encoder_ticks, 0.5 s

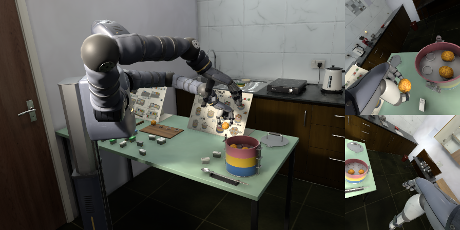R joints -6 130 26 121 105 -56 50, 463 -270 464, 0 0 -100, 100 0 0, 96, tips 15 -12 123, 21 106 124, 4 106 125, -13 107 122, -28 104 102. L joints 76 42 -85 104 44 -75 73, 589 163 201, 0 0 -100, -100 -10 0, 22, tips 15 -21 124, 14 -72 125, 7 -43 69, -10 -41 61, -21 -40 55. Torso joints 769. Base. Camera 246 -1203 764, 5 94 -33, 100 -7 -7
1979,3530,2340,3426,3240,1414,2619,96,15,-12,123,21,106,124,4,106,125,-13,107,122,-28,104,102,2915,2527,1079,3235,2550,1190,2876,22,15,-21,124,14,-72,125,7,-43,69,-10,-41,61,-21,-40,55,769,0,0,2048

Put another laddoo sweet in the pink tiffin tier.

1979,3532,2341,3427,3240,1415,2621,96,15,-12,123,21,106,124,4,106,125,-13,107,122,-28,104,102,2920,2368,1083,3061,2558,1237,2798,7,15,-26,123,15,-68,125,7,-43,69,-10,-41,61,-21,-40,56,770,0,0,2048
